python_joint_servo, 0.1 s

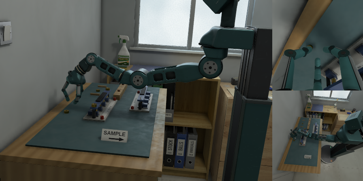R joints 10 68 46 14 -67 163, 756 -83 924, 14 2 -99, -98 -13 -14, 37, tips 0 -27 153, 23 13 152, -23 13 153. Torso joints 534. Base. Camera 278 1351 1409, 10 -96 -27, -99 -12 5
arm.servo_j([0.169, 1.179, 0.802, 0.246, -1.176, 2.840])
arm.gripper.move(0.037)
arm.move_thumb(0.000, -0.027, 0.153)
arm.move_index(0.023, 0.013, 0.152)
arm.move_middle(-0.023, 0.013, 0.153)
torso.move(0.534)
base.move(0.000, 0.000, 0.000)

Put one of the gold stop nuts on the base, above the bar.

arm.servo_j([0.119, 1.239, 0.595, 0.219, -0.993, 2.867])
